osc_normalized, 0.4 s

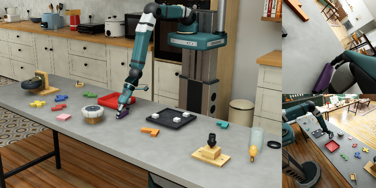R 650 42 867, 5 -16 -99, 96 27 0, 59, tips 14 -4 125, 15 96 125, 6 44 64. Base. Camera 1738 1325 1561, -65 -68 -33, -72 69 -1

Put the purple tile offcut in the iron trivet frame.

[-0.004, -0.010, 0.003, 0.352, 0.037, -0.501, 0.08, -0.002, -0.015, -0.001, -0.006, 0.006, -0.001, 0.000, -0.002, 0.015, 0.000, 0.000, 0.000]
